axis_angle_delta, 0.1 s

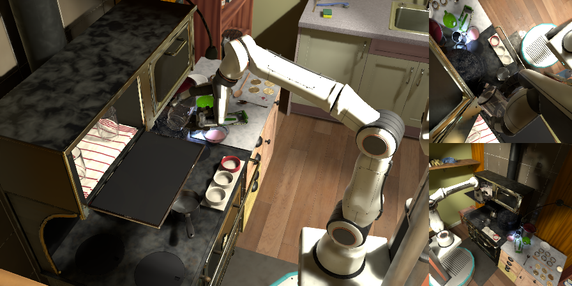R 599 -154 1220, 89 11 -44, -42 -16 -89, 60, tips 22 26 176, 34 108 178, 9 108 178, -14 61 79, -31 59 72. Base. Camera 323 899 2056, 12 -74 -66, -99 -17 0

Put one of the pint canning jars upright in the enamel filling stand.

position: -1.3 -3.6 -1.9; rotation: 0.99 -0.12 -0.12 9.2; gripper: 4.6; thumb: 0.2 3.1 -0.7; index: -0.1 -1.5 -0.2; middle: 0.0 -1.6 -0.4; ring: 0.0 0.0 0.0; little: 0.1 0.0 0.0
base: 0.0 0.0 0.0
